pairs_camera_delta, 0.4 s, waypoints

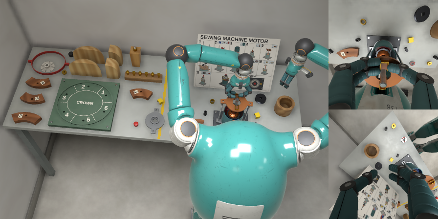R 566 -129 1673, 1 52 85, -68 63 -38, 24, tips 0 -22 146, 12 20 147, -12 20 147. L 346 -64 1754, 0 60 80, 99 8 -6, 12, tips 0 17 129, 12 -13 130, -12 -13 131. Base. Camera 1668, -1 -53 -85

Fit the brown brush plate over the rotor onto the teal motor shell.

R: position x=+0 y=+0 z=+0 grip=+1 thumb thumb_x=+0 thumb_y=+0 thumb_z=+0 index index_x=+0 index_y=+0 index_z=+0 middle middle_x=+0 middle_y=+0 middle_z=+0 | L: position x=+0 y=+8 z=+13 rotation rx=+0.0 ry=+0.1 rz=+0.0 grip=-12 thumb thumb_x=+0 thumb_y=-18 thumb_z=-13 index index_x=+0 index_y=+16 index_z=-9 middle middle_x=+0 middle_y=+16 middle_z=-11
